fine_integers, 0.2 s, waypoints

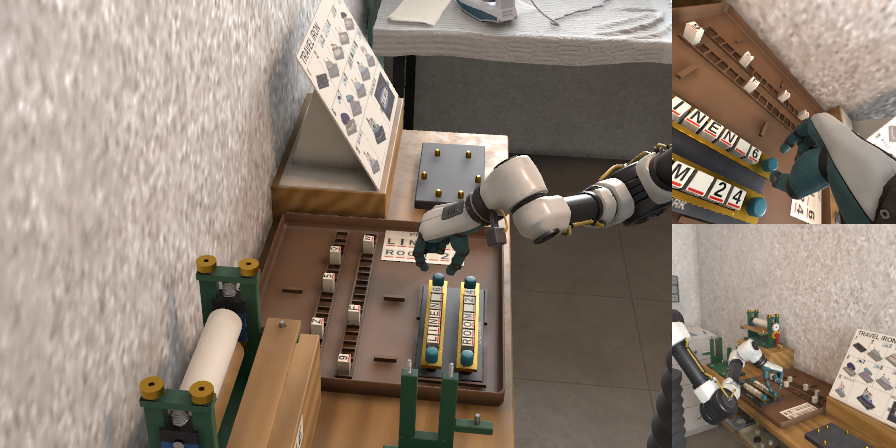R 378 -433 929, -6 -18 -98, 81 -58 6, 16, tips 14 26 124, 15 69 126, 7 44 67, -10 40 58, -22 40 54. Base. Camera 1065 734 1874, -33 -77 -54, -92 40 -1
37806,-43282,92949,26733,13683,-2000,1566,1434,2582,12448,1497,6928,12562,696,4368,6688,-989,4005,5845,-2218,4038,5364,0,0,0

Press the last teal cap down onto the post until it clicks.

38881,-44434,93288,27523,12843,-88,1601,1444,2499,12450,1503,6821,12552,596,4379,7261,-1029,4081,6244,-2119,3943,5842,-2,2,1
